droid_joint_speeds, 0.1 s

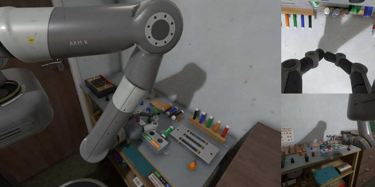R joints 32 78 -3 134 20 -143 -50, 506 -120 148, 99 2 -13, -2 100 -1, 0, tips 0 -21 176, 30 126 156, 0 1 168, -30 126 156. Torso joints 912. Base. Camera 145 -430 584, 57 61 -55, 74 -67 2

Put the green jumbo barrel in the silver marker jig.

[0.28, 0.36, 0.05, -0.31, -0.14, -0.27, -0.01, 1.00, 0.000, 0.000, 0.000, 0.000, 0.000, 0.000, 0.000, 0.000, 0.000, 0.000, 0.000, 0.000, 0.001, 0.000, 0.000, 0.00]
